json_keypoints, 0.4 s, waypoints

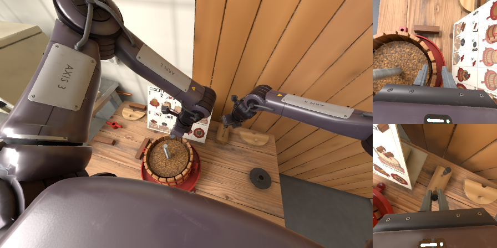R 576 -82 907, 29 13 -95, 49 -87 4, 13. L 412 171 954, 1 42 -91, 100 -3 0, 33. Base. Camera 127 20 1472, 55 17 -81, 29 -96 0
{"right": {"points": [540.5, -97.0, 1020.6, 567.4, -67.5, 906.2, 583.7, -96.4, 907.4]}, "left": {"points": [411.0, 120.9, 1063.1, 439.0, 170.6, 954.2, 385.7, 172.1, 954.2]}, "base": [0.0, 0.0, 0.000]}

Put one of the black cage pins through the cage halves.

{"right": {"points": [509.2, -59.2, 1095.3, 534.8, -29.7, 981.3, 547.7, -45.5, 982.0]}, "left": {"points": [408.9, 228.2, 1064.4, 452.1, 276.2, 957.4, 382.6, 286.9, 957.2]}, "base": [0.1, 0.0, 0.000]}
